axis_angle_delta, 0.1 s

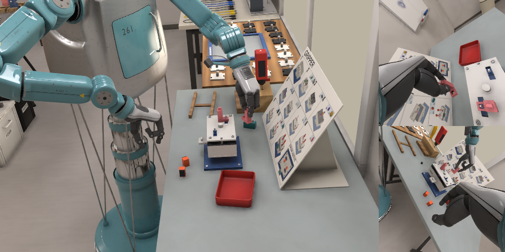R 326 -254 952, 0 1 -100, 58 82 0, 19, tips 15 23 124, 15 70 125, 7 44 74. L 512 2 959, 0 1 -100, -85 53 0, 4, tips 15 -33 125, 16 -59 126, 7 -44 66. Base. Camera 999 -1039 1599, -48 71 -51, 85 52 -9

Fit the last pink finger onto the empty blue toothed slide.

right position: 0.0 0.0 0.0; gripper: 1.9; thumb: 0.0 0.1 0.0; index: 0.0 0.0 0.0; middle: 0.0 0.0 0.0
left position: -0.8 -1.1 1.4; rotation: 0.00 0.00 1.00 9.0; gripper: 0.0; thumb: 0.0 -0.9 -0.2; index: 0.1 0.9 -0.2; middle: 0.0 0.0 0.0
